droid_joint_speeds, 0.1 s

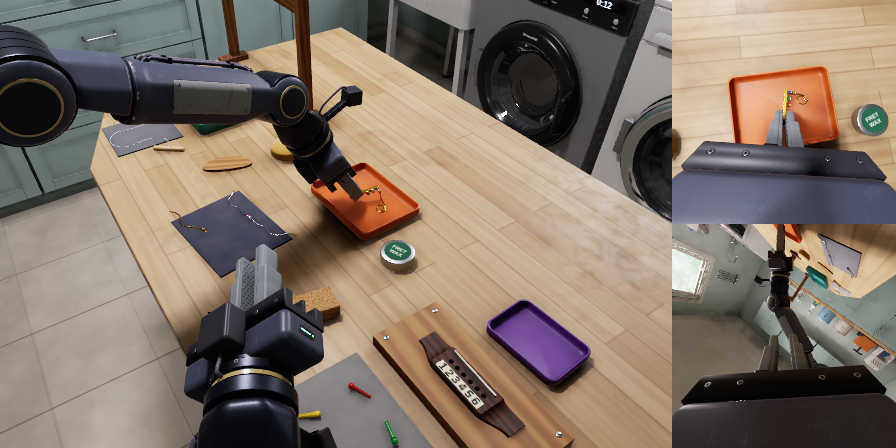R joints 33 46 30 119 102 47 144, 506 -41 217, 53 85 1, -67 42 -62, 15. L joints -4 79 -25 33 19 40 154, 796 179 34, 50 -13 -86, -26 -96 0, 4. Torso joints 520. Camera 357 -374 584, 44 61 -66, 80 -60 -1

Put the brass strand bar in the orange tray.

[0.00, 0.00, 0.00, 0.00, 0.00, 0.00, 0.00, 0.86, 0.01, 0.02, 0.01, 0.02, 0.00, -0.04, -0.01, 1.00, 0.000]
